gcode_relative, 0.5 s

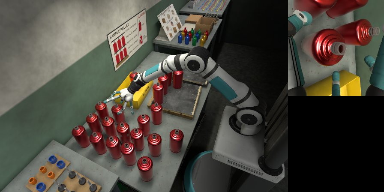R 817 88 176, 53 46 -71, 65 -76 -1, 127, tips 0 -73 146, 112 -36 130, 42 57 146, -42 58 147, -113 -37 129. Base. Camera 208 711 1040, 39 -62 -69, -88 -47 -8

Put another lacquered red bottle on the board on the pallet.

G91 G1 X0.1 Y-0.4 Z-48.7 A0.0 B0.0 C0.0 S93.6
M100 (thumb) 0.0 12.2 0.4
M100 (middle) -10.1 -14.0 0.4
M100 (ring) 10.1 -13.3 0.4
